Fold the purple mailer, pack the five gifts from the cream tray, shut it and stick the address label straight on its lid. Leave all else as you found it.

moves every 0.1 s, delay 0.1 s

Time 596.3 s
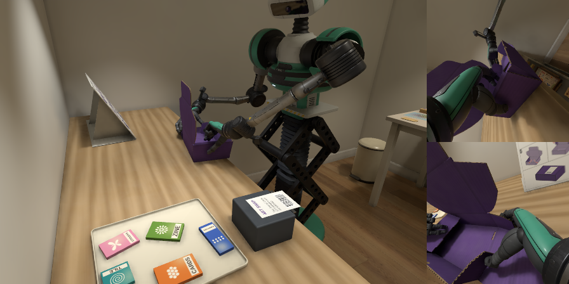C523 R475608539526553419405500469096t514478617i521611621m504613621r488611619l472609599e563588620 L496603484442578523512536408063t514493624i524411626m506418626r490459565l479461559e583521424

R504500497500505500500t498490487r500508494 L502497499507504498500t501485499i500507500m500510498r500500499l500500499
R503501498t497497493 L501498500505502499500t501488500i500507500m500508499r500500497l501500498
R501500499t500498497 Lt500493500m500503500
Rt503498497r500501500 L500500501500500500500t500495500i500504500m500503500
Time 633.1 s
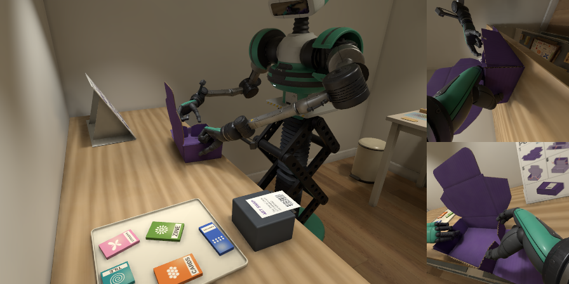C523 R472595536525544414406490468081t515499624i523594625m506594625r491540566l478539559e553580632 L488609477429570488528511405003t515462623i524444623m508444623r490456556l478458551e589535423

R505498482483498496500
R505500481484498495500
R503501487490499497500
hold
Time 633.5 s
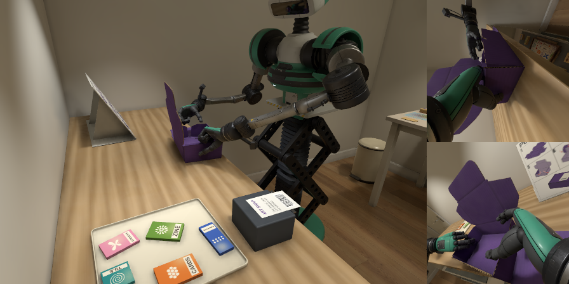C523 R474595530529526408406489468081t515499624i523594625m506594625r491540566l478539559e556586623 L488609477429570488528511405003t515462623i524444623m508444623r490456556l478458551e589535423

hold
hold
R500500500
R500501500
R499504500
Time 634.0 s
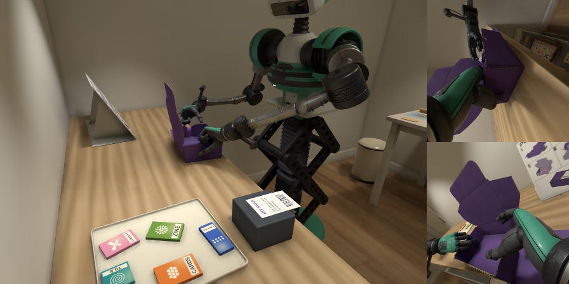C523 R474595530529526408406489468081t515499624i523594625m506594625r491540566l478539559e557586623 L488609477429570488528511405003t515462623i524444623m508444623r490456556l478458551e589535423

R499507500 L500504499
R500509499 L500503499
R500509499 L500502499
hold
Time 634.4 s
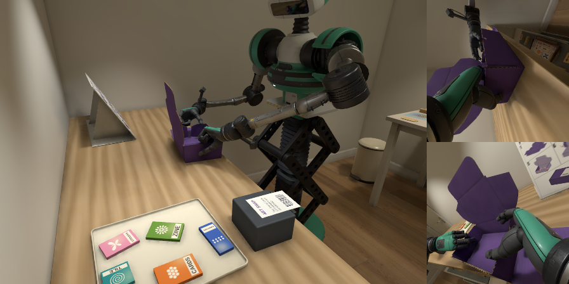C523 R474599529529526408406489468081t515499624i523594625m506594625r491540566l478539559e557587621 L488609477430570488528511405003t515462623i524444623m508444624r490456556l478458551e589534423

hold
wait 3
R500500501
hold
hold
